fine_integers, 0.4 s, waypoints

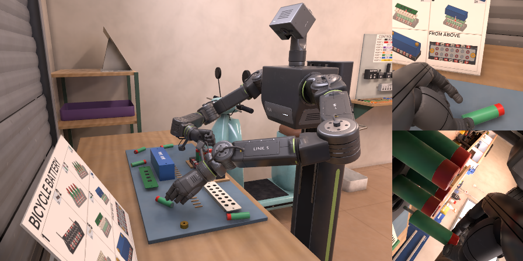R 446 64 121, 17 97 -20, -99 17 -2, 6, tips 13 26 104, 13 51 105, 6 37 52, -8 35 47, -18 35 43. L 627 239 54, 35 -54 -77, -84 -55 0, 13, tips 13 -21 104, 13 -57 105, 6 -36 62, -8 -34 55, -18 -33 50. Base. Camera 791 997 461, -29 -92 -26, -95 30 -1
44644,6447,12123,-12255,14276,9755,567,1294,2601,10416,1297,5113,10532,575,3743,5247,-806,3520,4735,-1819,3460,4297,62706,23942,5420,23593,-12786,8552,1304,1261,-2107,10429,1293,-5723,10516,559,-3617,6239,-846,-3409,5526,-1815,-3254,5028,0,0,0

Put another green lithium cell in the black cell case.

44604,6401,9526,-12253,14293,9737,0,1469,4375,9770,1600,3387,9843,571,3744,5238,-814,3489,4761,-1783,3423,4326,62721,23963,5409,23595,-12792,8553,1277,1325,-2122,10427,1288,-5707,10512,556,-3624,6254,-849,-3413,5525,-1793,-3248,5030,3,5,1
